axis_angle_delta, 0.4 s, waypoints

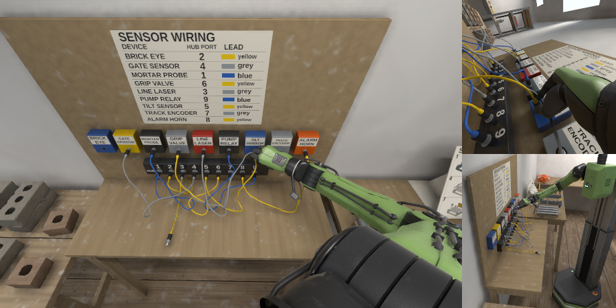R 509 -423 1061, 83 -8 -55, 47 63 62, 2, tips 10 34 124, 17 57 126, 6 45 63, -10 43 56. Base. Head -34 46. Camera 115 -47 1625, 58 -39 -72, -56 -83 0

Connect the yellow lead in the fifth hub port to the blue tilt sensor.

position: 0.6 -0.3 0.3; rotation: 0.69 -0.68 -0.26 3.8; gripper: 0.0; thumb: 0.9 3.9 -1.9; index: 0.7 -3.6 -2.1; middle: 0.0 0.0 -0.1; ring: 0.0 0.0 0.0
base: 0.0 0.0 0.0
